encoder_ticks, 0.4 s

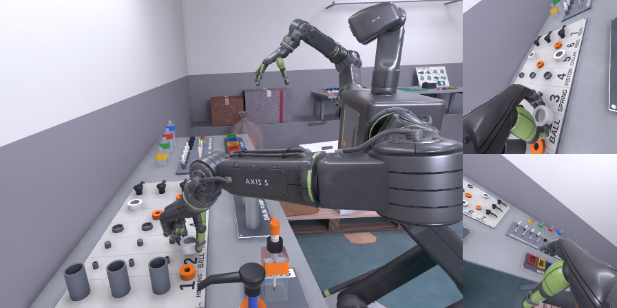R joints 21 118 23 113 117 -84 31, 328 -343 334, 0 0 -100, 100 0 0, 96, tips 15 -12 123, 21 106 124, 4 106 125, -13 107 122, -28 104 102. L joints 114 70 -122 102 98 -44 -3, 500 324 38, -1 0 -100, -86 52 1, 37, tips 15 -20 125, 24 -71 126, 6 -72 125, -10 -40 62, -21 -40 56. Torso joints 341. Base. Camera 313 822 413, 16 -94 -31, -99 -15 -4
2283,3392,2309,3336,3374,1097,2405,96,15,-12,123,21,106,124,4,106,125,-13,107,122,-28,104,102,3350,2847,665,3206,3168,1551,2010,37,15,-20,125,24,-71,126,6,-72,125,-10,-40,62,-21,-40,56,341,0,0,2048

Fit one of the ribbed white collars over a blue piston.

2283,3391,2309,3337,3374,1098,2405,96,15,-12,123,21,106,124,4,106,125,-13,107,122,-28,104,102,3486,2863,701,3323,3160,1414,2141,22,16,-32,123,23,-65,124,6,-66,124,-10,-41,58,-21,-40,54,341,0,0,2048
